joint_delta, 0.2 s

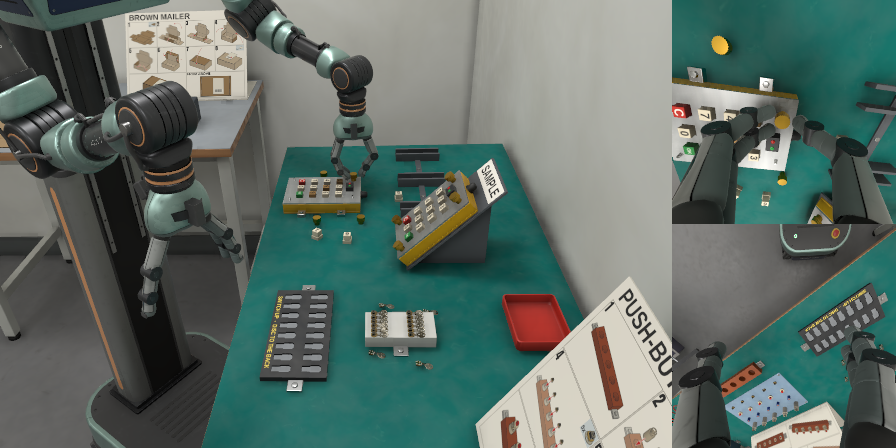R joints 14 -7 100 -7 -114 -91, 475 -204 202, 0 0 -100, 0 100 0, 126, tips 0 -75 146, 12 74 147, -12 74 147. L joints -21 35 100 33 -78 -135, 308 406 54, 0 0 -100, 77 63 0, 18, tips 0 18 145, 12 -17 146, -12 -17 146. Torso joints 889. Base. Camera 1030 -571 679, -53 66 -54, 80 61 -4

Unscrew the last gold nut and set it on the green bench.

L499496498495506234501t500500500i500500500m500499500 B500500500
